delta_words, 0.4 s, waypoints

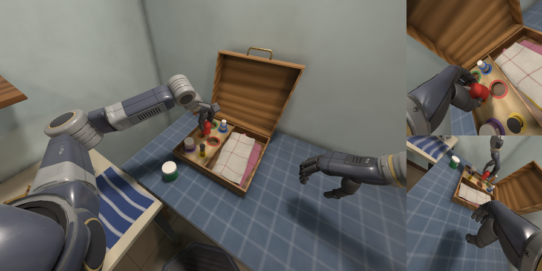R 301 370 168, 0 100 -1, -69 0 72, 41, tips 15 19 124, 21 75 125, 4 75 125, -13 75 122, -27 78 109. L 11 417 466, 0 100 -1, -55 -1 -83, 33, tips 15 -21 124, 21 -69 125, 4 -69 125, -12 -64 121, -28 -90 109. Base. Head 11 46. Camera 533, 0 72 69, 100 0 0

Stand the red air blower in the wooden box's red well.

R right 0 open 1t500500500i500500500m500500500r500500500l500500500 L right 35 down 19 near 20 ccw 1 close 15t501490498i500507498m500503499r500500500l500500500 B500500500
